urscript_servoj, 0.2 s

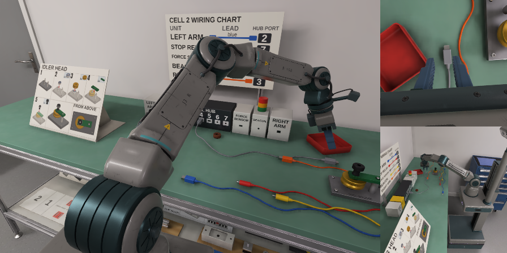R joints 4 61 -54 68 29 54 46, 610 -414 75, -2 -41 -91, -100 6 0, 29. Torso joints 481. Base. Camera -127 -187 468, 84 30 -46, 32 -95 -2
servoj([0.0699, 1.0583, -0.9394, 1.1916, 0.5140, 0.9458, 0.8030])
rq_move(188)
set_torso([0.481])
set_base([0.000, 0.000, 0.0000])

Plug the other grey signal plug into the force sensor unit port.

servoj([0.0690, 1.0583, -0.9378, 1.1966, 0.5142, 0.9385, 0.7998])
set_base([0.000, 0.000, -0.0001])
